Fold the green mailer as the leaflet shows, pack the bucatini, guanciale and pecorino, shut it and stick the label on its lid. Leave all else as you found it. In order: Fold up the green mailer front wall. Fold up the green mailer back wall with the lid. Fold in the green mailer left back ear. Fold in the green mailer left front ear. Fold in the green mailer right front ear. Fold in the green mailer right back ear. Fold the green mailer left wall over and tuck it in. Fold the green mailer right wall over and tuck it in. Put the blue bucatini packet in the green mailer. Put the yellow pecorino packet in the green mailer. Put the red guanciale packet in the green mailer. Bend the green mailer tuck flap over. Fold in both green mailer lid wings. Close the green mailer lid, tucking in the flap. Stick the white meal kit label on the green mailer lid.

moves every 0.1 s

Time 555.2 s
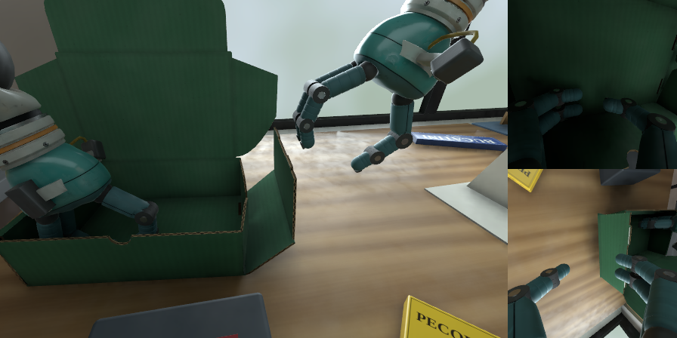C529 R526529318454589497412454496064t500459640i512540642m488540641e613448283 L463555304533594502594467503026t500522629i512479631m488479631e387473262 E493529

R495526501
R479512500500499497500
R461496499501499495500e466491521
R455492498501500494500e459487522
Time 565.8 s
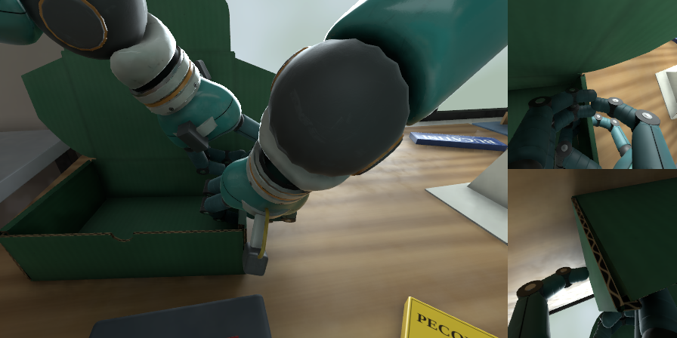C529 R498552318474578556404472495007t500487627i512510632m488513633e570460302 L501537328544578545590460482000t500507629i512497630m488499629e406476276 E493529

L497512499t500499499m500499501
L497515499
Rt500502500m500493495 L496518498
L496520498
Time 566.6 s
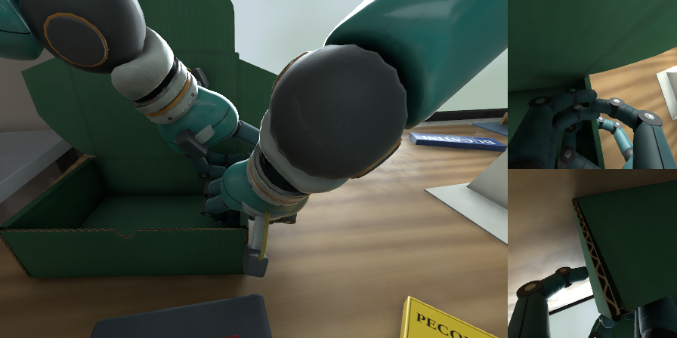C529 R498552318474578556404472495007t500486628i512510632m488512632e570461302 L500538329545577545589459481000t500508626i512497630m488503625e405477276 E493529

Lm500493505
Ri500499500m500495497 L497518497
Rt500501500m500498499 L498511497t500500503
Rt500499500i500501500m500501500 L499502497t500501503m500492506
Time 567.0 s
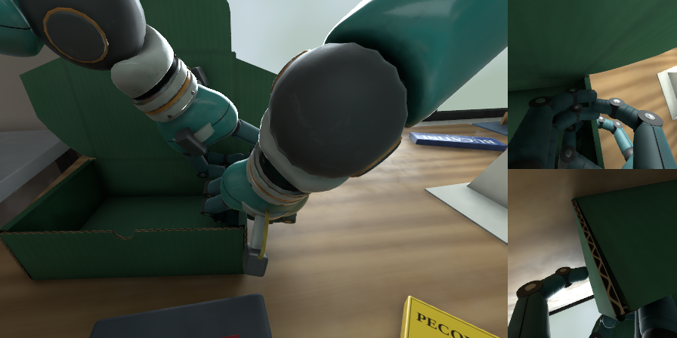C529 R498552318474578556404472495008t500486628i512510632m488513632e570460302 L500538328544578544590459482000t500507626i512498630m488502625e405477276 E493529

Rt500498500i500502500m500502500 L500490497
Rt500496500i500504500m500503500 L496479498m500493504
Rt500495500i500505500m500504500 L482474499
R499500500499499500500t500495501i500508499m500506499 L469480496500500501500t500495497i500504497m500503498e476477486
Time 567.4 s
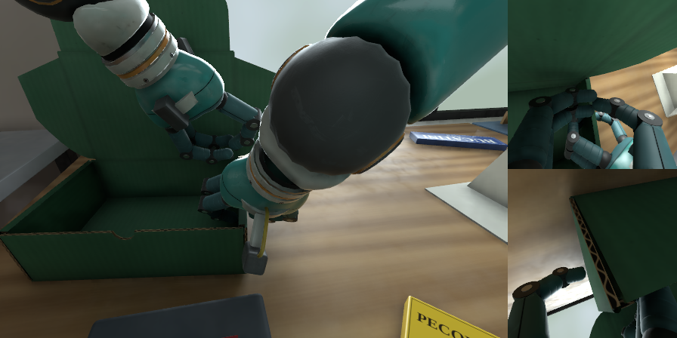C529 R498552318473578556404471495015t500482628i512514632m488516632e570460302 L495529327544578545590460482000t500509628i512498630m488495630e402472275 E493529

R500500499493499496500t500497501m500504499 L463489489494497507500t500490493i500508495m500508495
R501498500487498493500 L462494481488494515500t500488492i500510494m500511494
R500496500485497492500m500501499 L462496477486493518500t500494496i500506497m500506497
R500497500484498492500m500500499e485473497 L462498476486493519500t500499500i500502499m500502500
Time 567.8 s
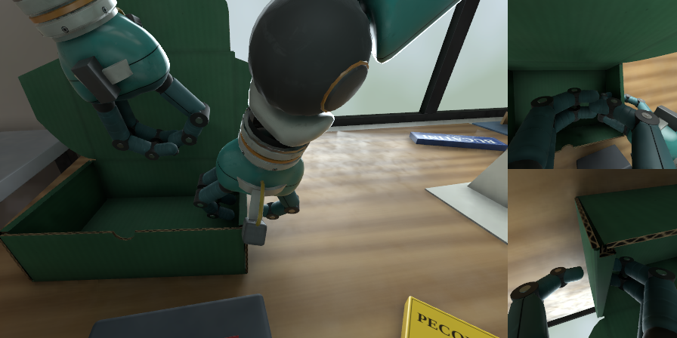C529 R498551318481590540402480496022t500480629i512519631m488519631e568452302 L477527319522591534598478495000t500505626i512500629m488499628e396460271 E493529

R499497500484498491500 L461499476485493519500t500503502i500498501m500498502
R500497500484498491500 L464498478486493518500t500504502i500497501m500497502
R500498499484498492500 L478500487491496512500m500497501
R500498500484498492500 L493500496
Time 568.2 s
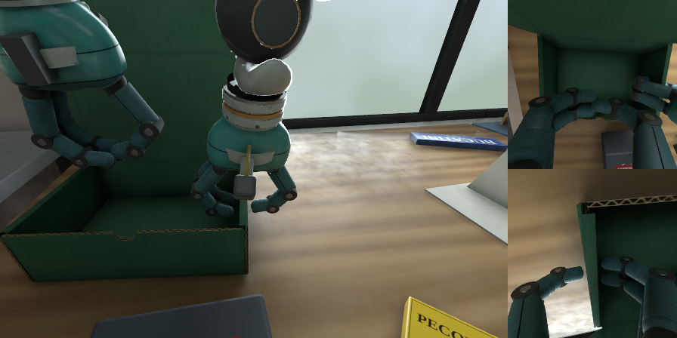C529 R498550318492598518400493497022t500480629i512519631m488519630e562445301 L464526311500598521600499504000t500508628i512497630m488496630e396454271 E493529

R500497500484497492500 Lm500499500
R500498498485497492500 Lt500495498i500504498m500504498
R500499498490498495500e493506501 Lt500490494i500508495m500509495
R500500499 Lt500488492i500510494m500510494
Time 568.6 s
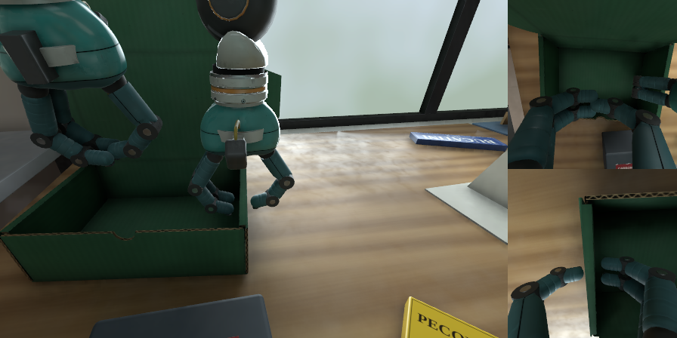C529 R499548317501600500400501494022t500480629i512519631m488519630e559448301 L464526311500598520600499504000t500505627i512499629m488499628e397454271 E493529

Lt500491494i500507495m500507495
Lt500496498i500503498m500503498
Lt500501500i500499500m500500501
Lt500504502i500497501m500497502
R500501499 L500502500
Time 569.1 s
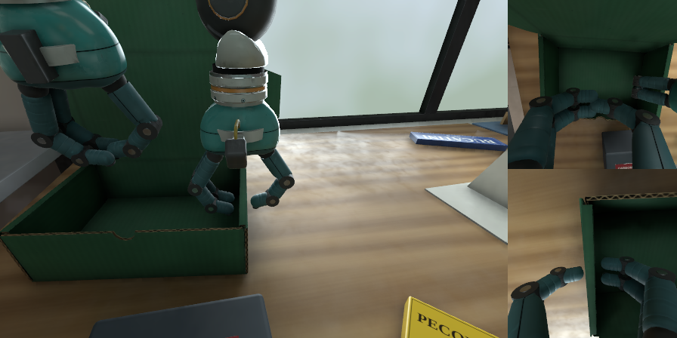C529 R499548317501600500400501494022t500480629i512519631m488519630e559448301 L464526311500598520600499504000t500506627i512498629m488498629e397454271 E493529

R501502498 L500503500i500498501
hold
Lt500498499i500502499m500501499
R500500500 Lt500493496i500506497m500506497
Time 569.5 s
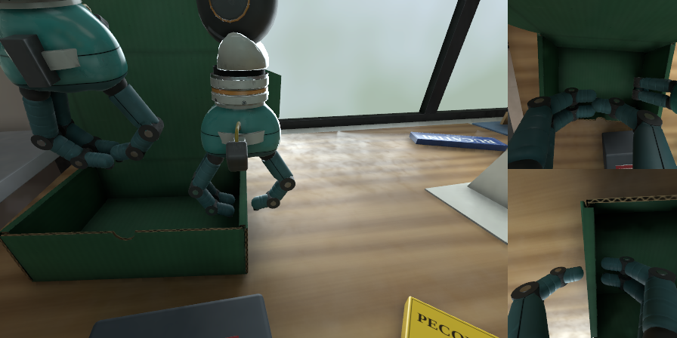C529 R499549316501600500400501494022t500480629i512519631m488519630e559448301 L464527311500598520600499504000t500507628i512497629m488497629e397454271 E493529

Lt500488492i500510494m500510494
R500491500 L498496499t500490494i500508495m500508495
R500476500 L495489497499499500500t500495498i500504498m500504498
R505468499 L490485495t500500501i500501500m500499500
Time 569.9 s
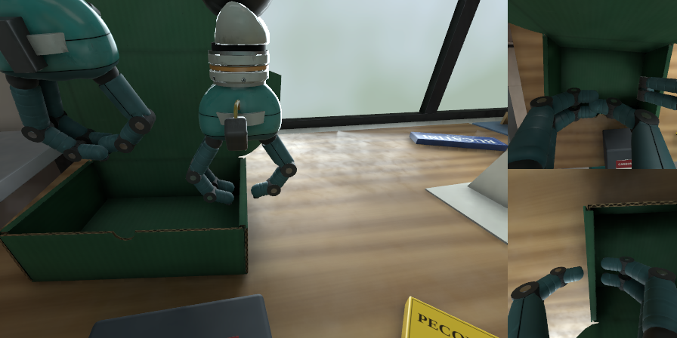C529 R499542316501600500400501494022t500480629i512519631m488519630e560445301 L463523311500598520600499504000t500504626i512499629m488499629e396453270 E493529

R516472498 L486488493498499500500t500504502i500497501m500497501e489489489
R529480497 L481493491497499500500i500497501m500497501e486491486
R541486496500499500500 L476497488496499500500
R547490495500498500500e542486490 L472501486496499499500i500499500m500499500
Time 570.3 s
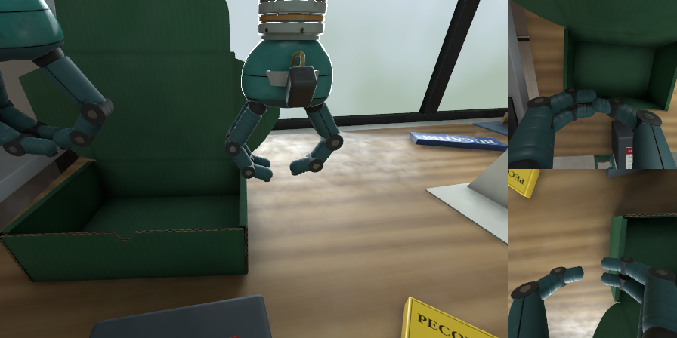C529 R513533315500600500400501493022t500480629i512519631m488519630e573437298 L453521306500599515600499506000t500508628i512496630m488496630e389449264 E493529

R548492495e542487487 L471502485496499499500t500498499i500502499m500502499
R548491495499498499500e543489484 L470501485495498500500t500493495i500506496m500507496
R549491495e543491481 L471501486496498500500t500488492i500510494m500510494
R548492495500499500500e542494479 L471502486496499500500t500490494i500508495m500508495
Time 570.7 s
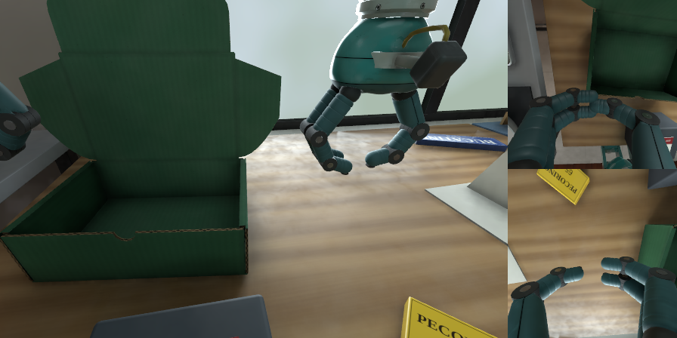C529 R535530313501600500400501491022t500480629i512519631m488519630e592433291 L441522300500600510600499508000t500504626i512499628m488499628e381448254 E493529

R548491495500499500500e542495476 L471501486496499500500t500495498i500504498m500504498
R548491494500498499500e541496473 L471501486495498500500t500500501i500501500m500501500
R548491494500498499500e538498471 L471501486496498500500t500504503i500497502m500497502
R548491495 L471501486496499500500
